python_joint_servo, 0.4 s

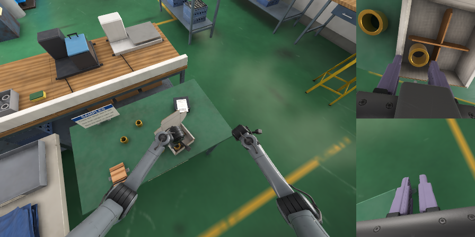R joints 16 31 -29 72 -10 -77 -72, 510 -440 895, 14 -52 -84, -97 -25 0, 16. L joints 20 -3 -31 67 -32 -83 100, 474 16 894, 6 4 -100, 62 -78 1, 49. Torso joints 631. Base. Head 0 63. Camera 223 0 1745, 45 0 -89, 0 -100 0
right.servo_j([0.283, 0.535, -0.502, 1.248, -0.171, -1.345, -1.265])
right.gripper.move(0.016)
left.servo_j([0.345, -0.055, -0.536, 1.166, -0.558, -1.440, 1.752])
left.gripper.move(0.049)
torso.move(0.631)
base.move(0.000, 0.000, 0.000)
head.move(0.000, 1.099)

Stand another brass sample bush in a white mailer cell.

right.servo_j([0.283, 0.537, -0.504, 1.250, -0.163, -1.343, -1.257])
left.servo_j([0.201, 0.100, -0.486, 1.408, -0.541, -1.480, 1.782])
left.gripper.move(0.072)
head.move(-0.001, 1.099)
